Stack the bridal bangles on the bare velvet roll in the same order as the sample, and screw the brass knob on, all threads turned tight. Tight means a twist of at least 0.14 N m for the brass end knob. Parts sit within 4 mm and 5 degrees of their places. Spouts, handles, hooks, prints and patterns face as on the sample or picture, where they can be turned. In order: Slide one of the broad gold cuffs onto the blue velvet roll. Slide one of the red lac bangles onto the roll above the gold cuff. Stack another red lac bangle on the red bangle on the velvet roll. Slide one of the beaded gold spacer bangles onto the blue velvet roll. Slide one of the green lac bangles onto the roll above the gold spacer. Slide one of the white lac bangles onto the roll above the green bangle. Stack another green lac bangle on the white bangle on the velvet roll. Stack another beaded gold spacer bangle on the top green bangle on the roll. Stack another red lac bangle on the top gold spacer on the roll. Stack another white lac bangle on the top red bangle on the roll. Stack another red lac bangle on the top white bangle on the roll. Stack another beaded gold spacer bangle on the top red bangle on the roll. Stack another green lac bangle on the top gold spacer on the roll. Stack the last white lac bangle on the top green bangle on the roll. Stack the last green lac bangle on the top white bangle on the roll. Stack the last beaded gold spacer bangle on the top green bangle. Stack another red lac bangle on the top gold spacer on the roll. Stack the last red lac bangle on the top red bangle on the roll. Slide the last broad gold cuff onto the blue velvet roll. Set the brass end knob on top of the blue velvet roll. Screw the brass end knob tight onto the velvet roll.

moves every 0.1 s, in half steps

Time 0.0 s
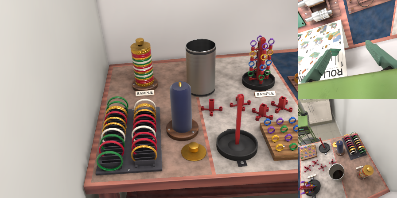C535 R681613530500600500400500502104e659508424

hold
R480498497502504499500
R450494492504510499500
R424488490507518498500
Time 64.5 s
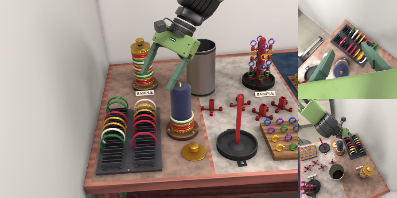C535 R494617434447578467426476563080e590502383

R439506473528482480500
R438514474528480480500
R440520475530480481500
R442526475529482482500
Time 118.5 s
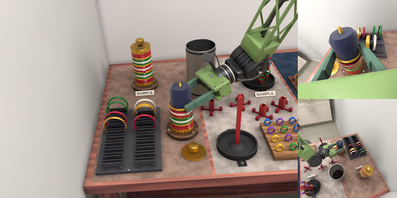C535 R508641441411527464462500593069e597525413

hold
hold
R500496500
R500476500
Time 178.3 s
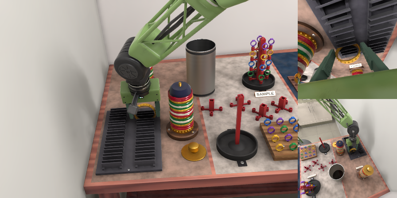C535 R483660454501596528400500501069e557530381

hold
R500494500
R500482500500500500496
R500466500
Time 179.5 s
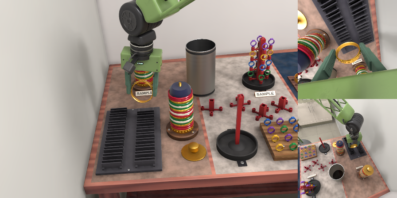C535 R482639453490599502402489516069e568522386

R503456495467516517500
R508456494467516519500
R512456495467516519500
R515458491467516517500
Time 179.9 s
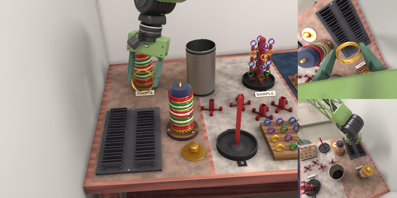C535 R484628452474594478407482533069e575520392

R517462490467516517500
R521466489467514517500
R528468488467514517500
R532472485467516517500
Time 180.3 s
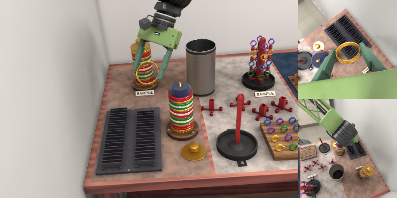C535 R489620450460582460414481548069e583518396

R535478484467516517500
R537486482467516517500
R537492482467516517500
R539494483467514517500
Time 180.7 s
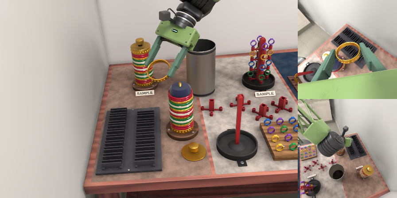C535 R495617446446567450423484561069e592515400

R539500485467514517500
R539506485468516515500
R537510484468514515500
R532512487469514517500
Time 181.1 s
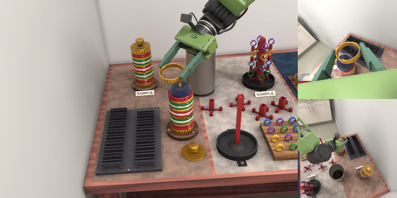C535 R505617442431544442433492574069e598515405

R525514492469514517500
R518510492476512513500
R509506498488506505500
hold
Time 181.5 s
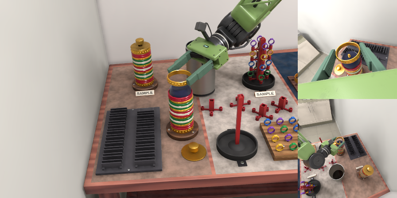C535 R509620441423527443440500580069e600518410

hold
hold
R499520498
R499540498
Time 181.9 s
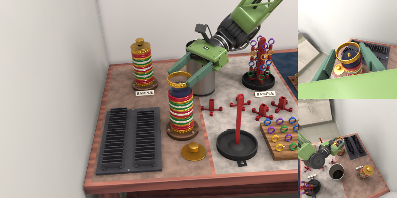C535 R509621441423528443440500580069e600519410

R500546500
R502536499
R500520500
R500508500
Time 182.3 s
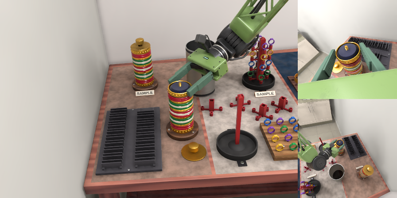C535 R509629441423528442440500580069e598524413

hold
R500500500
R500500500500500500511
hold
hold
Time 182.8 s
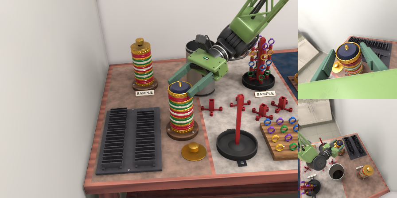C535 R509629441423528442440500580078e598524413

hold
R500496500
R500474500
R500452500500498498500
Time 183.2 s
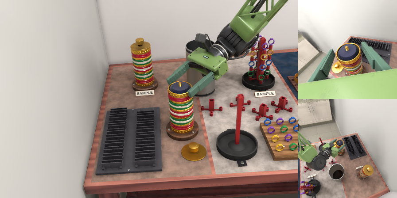C535 R509628441423528442440500580080e598522412

R502450492512492495500
R506464485523484491500
R508472475528480488500
R510480467530478487500
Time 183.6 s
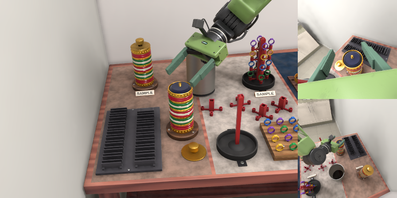C535 R510618438431540440432493573080e600514405

R512490460530478487500
R512500458530478487500
R512510458530478487500
R512518462530478487500
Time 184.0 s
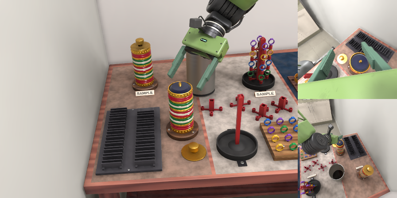C535 R513618429446560441420485558080e599505394

R511524466530478487500
R510530469530478487500
R509534473530478487500
R507538479530478487500
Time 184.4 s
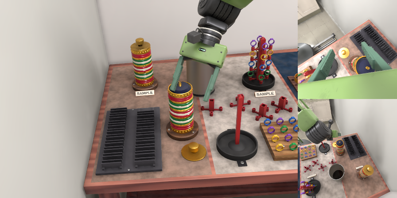C535 R515624422462577449410482540080e596501386

R506542483530478487500
R506542485530480487500
R505542487530480487500
R504542491530478487500
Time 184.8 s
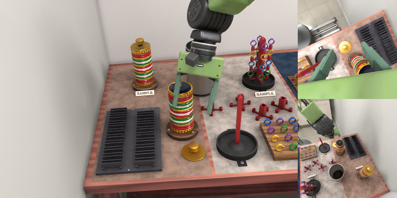C535 R516632419475589461404483523080e591499379

R501544494530478487500
R501542494530478487500
R501542496532480487500
R502542499532480487500
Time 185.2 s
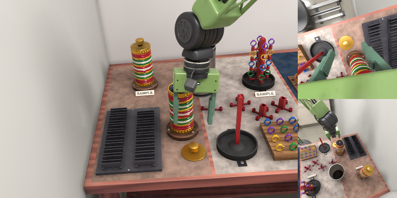C535 R517643417491598482400491501080e584500373

R502538499530480487500
R500534500526482488500
R500536500516488492500
R500538502
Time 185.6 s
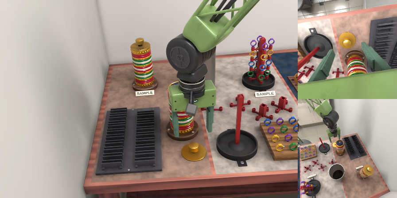C535 R517650417499600499401499488080e578502369

R500534500
R500526498
R500516500
hold
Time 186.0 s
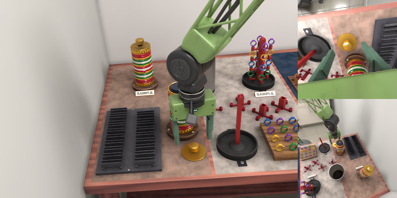C535 R517657417500600500401500487080e575505371

hold
hold
R502526500500500500464
R502552500
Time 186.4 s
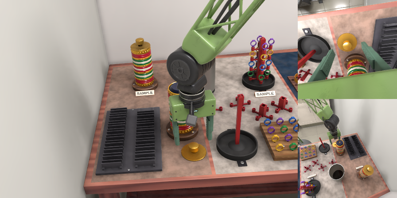C535 R517659417500600500401500487079e574506372

R500556500
R500540500
R500520500
hold
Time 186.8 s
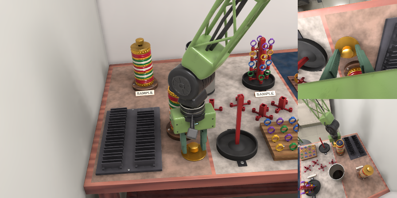C535 R517668417500600500401500487044e571511375

hold
R500500500
R500502500500500500473
hold
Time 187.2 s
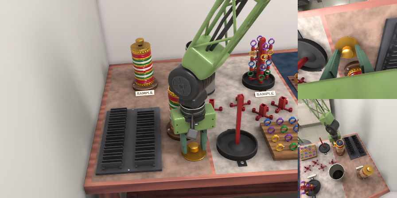C535 R517668417500600500401500487044e571511375

R500500500
hold
hold
hold
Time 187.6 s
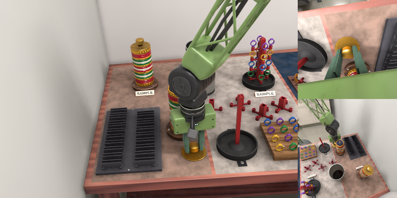C535 R517668417500600500401500487029e571511375

R500496500
R500478500
R500454500
R500426500
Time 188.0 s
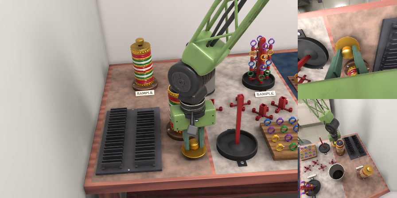C535 R517664417500600500401500487029e573509373

R500406502
R500394500
R500392500500498500500
R499402504500484500500
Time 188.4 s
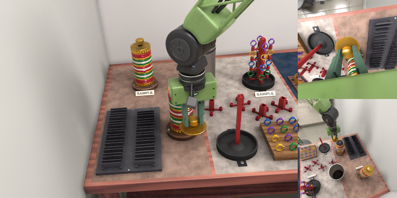C535 R517642417500600500401500487029e582497366

R498414510498470500500
R495424521498464500500
R491430535500462500500
R489442551500460500500
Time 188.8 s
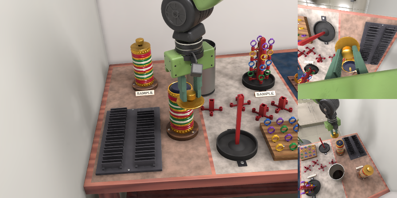C535 R516624422500600500408500462029e588492363

R486458565500460500500
R482484574500462500500
R482504574502462500500
R485518562502462500500
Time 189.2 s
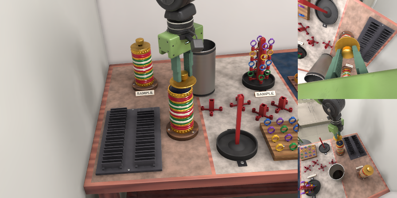C535 R512619437500600500423500436029e587497371

R492520541500466500500
R495514519500480500500
R499504506
R500498500
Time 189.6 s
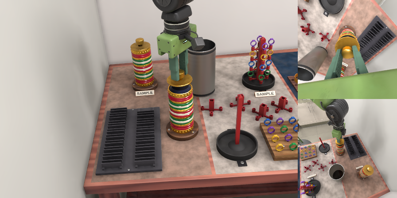C535 R511622442500600500435500424029e585501375

hold
hold
hold
R500504498
R500510498
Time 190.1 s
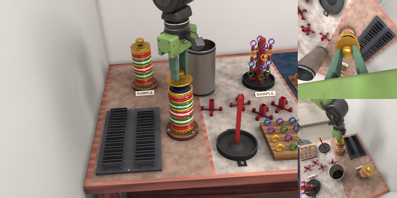C535 R511622443500600500434500425029e585501375

R500512500
R500512500
R500510500
R500508500500504500500
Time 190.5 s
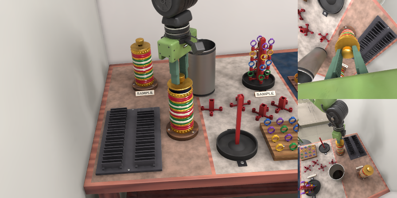C535 R511626442500600500434500425029e584502376

R500502500500532500500
R500500500502564500500
R500500500502578500500
R500500500500580500500
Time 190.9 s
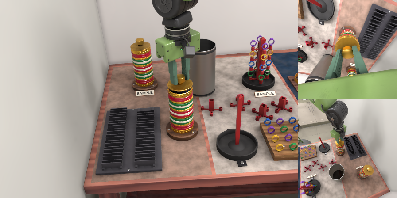C535 R511626442500600500414500449029e584502376

R500500500500580500500
R500500500500580500500
R500500500500580500500
R500500500500580500500
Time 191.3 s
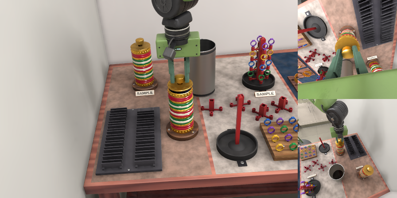C535 R511626442500600500400500508029e584502376

R500500500500580500500
R500500500500580500500
R502500500500582500500
R502500500500582500500
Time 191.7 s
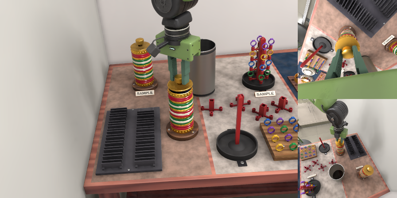C535 R511626442500600500428500570029e584502376

R502500500500580500500
R502500500500580500500
R502500500500580500500
R502500500500580500500
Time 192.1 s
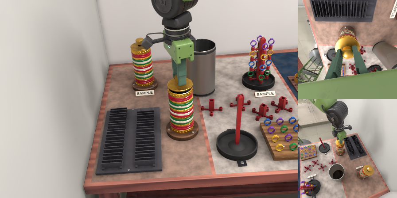C535 R511626442500600500474500597029e584502376

R502500500500580500500
R502500499500580500500
R502500499500578500500
R502500499500552500500
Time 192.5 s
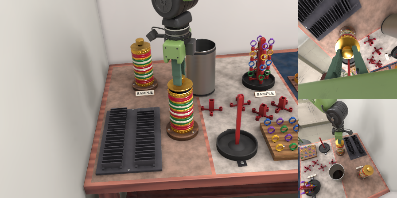C535 R511626443500600500541500591029e584502376

R502500499500520500500
hold
hold
R500498500500500500500
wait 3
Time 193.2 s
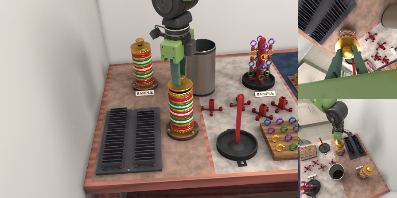C535 R511626443500600500549500587029e584502376

R500500500500500500511
hold
hold
hold
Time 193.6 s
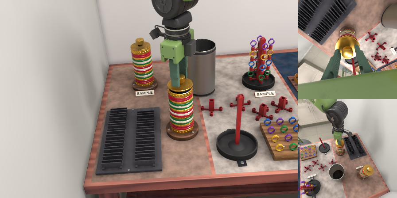C535 R511626443500600500549500587040e584502376

R500500500500492500500
R500500498500462500500
R502500499500432500500
R502502500500422500500
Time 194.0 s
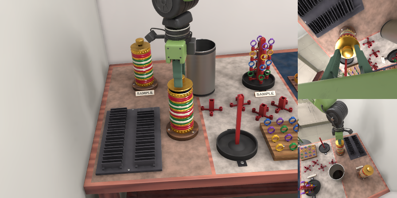C535 R511626442500600500524500597040e584502376

R500502500500420500500
R500500500500420500500
R500498500500420500500
R500500500500420500500
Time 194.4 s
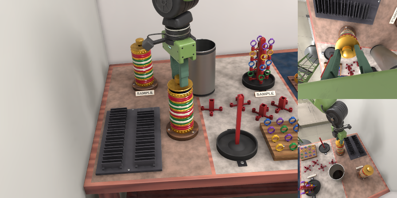C535 R511626442500600500457500590040e584502376

R500502500500420500500
R500500500500422500500
R500500500500422500500
R500500500500420500500
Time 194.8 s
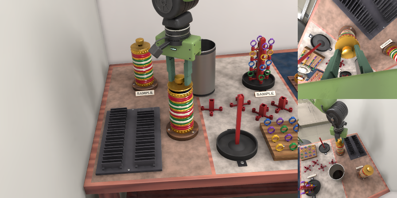C535 R511626442500600500413500550040e584502376

R500500500500420500500
R500500500500420500500
R500500500500420500500
R500500500500420500500
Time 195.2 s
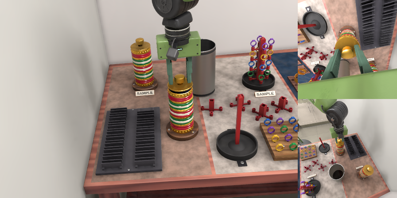C535 R511626442500600500400500499040e584502376

R500500500500420500500
R500500500500420500500
R500500500500422500500
R500500500500422500500
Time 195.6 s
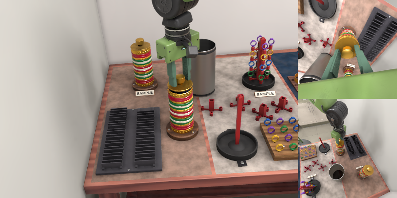C535 R511626442500600500423500436040e584502376

R500500500500420500500
R500500500500420500500
R500500500500420500500
R500500500500420500500
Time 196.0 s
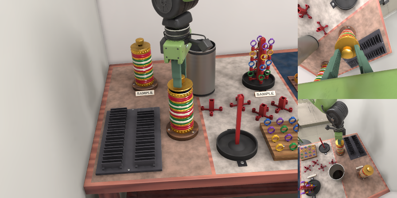C535 R511626442500600500474500403040e584502376

R500500500500420500500
R500500500500420500500
R500500500500420500500
R500500500500422500500
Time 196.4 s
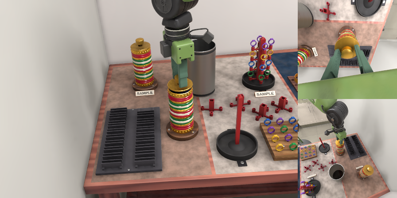C535 R511626442500600500534500406040e584502376

R500500500500422500500
R500500500500420500500
R500500500500420500500
R500500500500420500500
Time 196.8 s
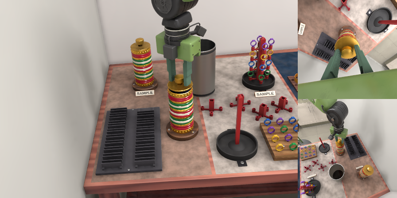C535 R511626442500600500582499442040e584502376

R500500500500420502500
R500500500500420502500
R500498500500420500500
R500500500502420500500
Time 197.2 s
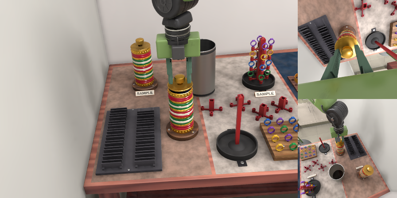C535 R511626442500600500600500492040e584502376

R500500500502420500500
R500500500500422500500
R500500500500434500500
R500500500500464500500
